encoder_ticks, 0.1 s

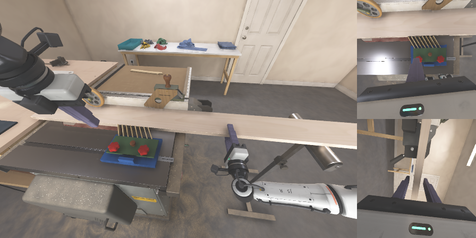R joints 45 50 -99 113 -51 -84 25, 530 -243 930, 99 -12 0, 0 0 100, 48. L joints 98 64 -69 127 93 -102 63, 408 260 1114, 31 0 -95, 0 -100 0, 0. Torso joints 400. Base. Head 0 44. Camera 152 0 1373, 72 0 -69, 0 -100 0
2556,2622,922,3333,1471,1096,2337,48,3160,2775,1259,3490,3109,892,2760,0,400,0,0,2048,2048,2548

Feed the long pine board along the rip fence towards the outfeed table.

2553,2733,914,3343,1436,1154,2418,48,3159,2775,1259,3490,3109,891,2760,0,400,0,0,2048,2049,2548
